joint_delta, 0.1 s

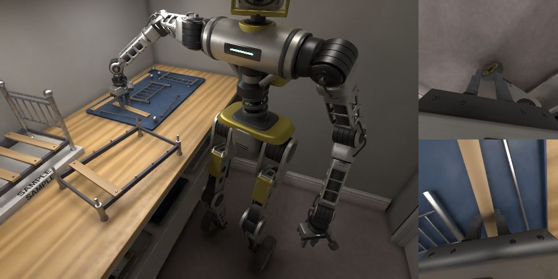R joints 96 114 -132 80 -85 53 47, 123 -650 818, 0 0 -100, 99 14 0, 28. L joints -33 18 -1 65 -154 33 -147, 50 349 512, 0 0 -100, 71 -71 0, 30. Torso joints 468. Base. Camera 687 343 1430, -62 -49 -62, -62 78 0

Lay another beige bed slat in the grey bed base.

R466521566530488534509472 L500500500499501499499500 B500500500
